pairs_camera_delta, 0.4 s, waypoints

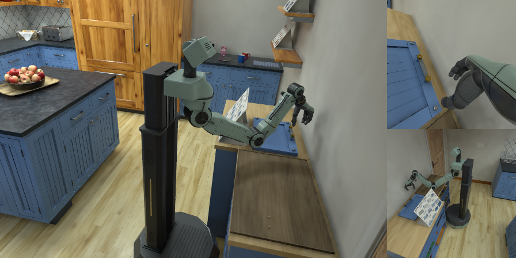R 652 -39 1625, -5 88 48, 90 -16 40, 66, tips 19 13 148, 31 98 150, 8 99 150, -13 49 80. Base. Camera 912, 6 -88 -48

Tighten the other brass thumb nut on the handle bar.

done
